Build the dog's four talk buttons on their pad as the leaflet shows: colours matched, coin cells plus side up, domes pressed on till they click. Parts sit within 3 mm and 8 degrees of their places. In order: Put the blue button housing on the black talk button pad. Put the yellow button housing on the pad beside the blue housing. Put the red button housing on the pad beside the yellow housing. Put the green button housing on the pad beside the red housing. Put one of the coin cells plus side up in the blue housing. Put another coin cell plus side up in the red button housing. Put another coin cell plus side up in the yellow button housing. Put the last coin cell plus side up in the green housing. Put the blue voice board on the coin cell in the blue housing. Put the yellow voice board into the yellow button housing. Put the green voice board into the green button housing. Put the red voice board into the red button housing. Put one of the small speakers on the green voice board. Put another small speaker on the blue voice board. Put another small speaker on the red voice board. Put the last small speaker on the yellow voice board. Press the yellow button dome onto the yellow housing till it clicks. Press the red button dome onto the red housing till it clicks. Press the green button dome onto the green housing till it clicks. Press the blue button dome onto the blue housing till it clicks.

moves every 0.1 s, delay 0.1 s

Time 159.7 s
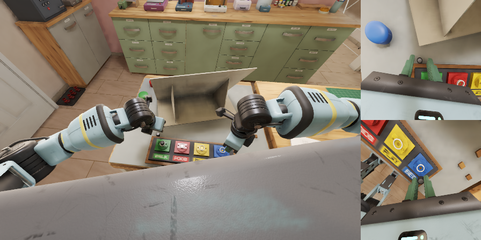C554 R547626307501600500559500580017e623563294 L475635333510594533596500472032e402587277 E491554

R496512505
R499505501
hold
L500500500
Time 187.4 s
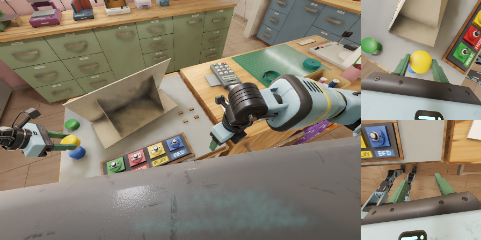C554 R539612306499600502583500556070e616561301 L401622307536587535569501428054e357554217 E491554

L551501483500507500500
L553500490500507500500
R500500500 L553500496499507500500
L553500502499507500500
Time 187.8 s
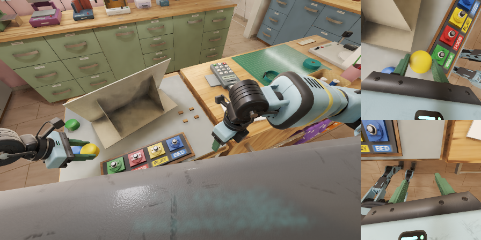C554 R540612305500600500582500558070e617561301 L424622301540587531561500421054e359563223 E491554

L553500507500507500500e515535536
L553500509500507500500e519534540
L552500510500507500500e524533542
L552500510500507500500e529531542
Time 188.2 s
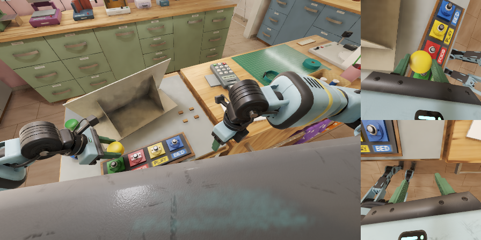C554 R540612305500600500582500557070e617561301 L447622304543587526552500415054e368579241 E491554

L552499511500507499500e532526541
L549501510500506499500
L543504508500505500500
L532506506501504500500
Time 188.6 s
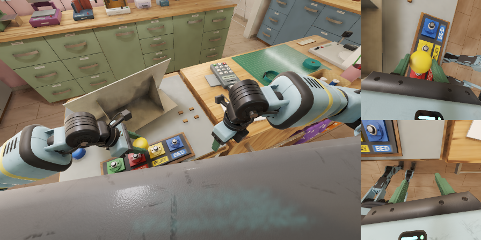C554 R540612305500600500582500557070e617561300 L469623308545587521543500410054e382589257 E491554

L520508504501503500500
L509507501
L503504500
hold
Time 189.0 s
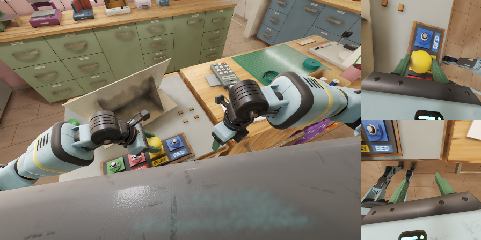C554 R540612305500600500582500557070e617561300 L477626309546587520540501408054e386592260 E491554

hold
hold
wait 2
L499505499
L498510499
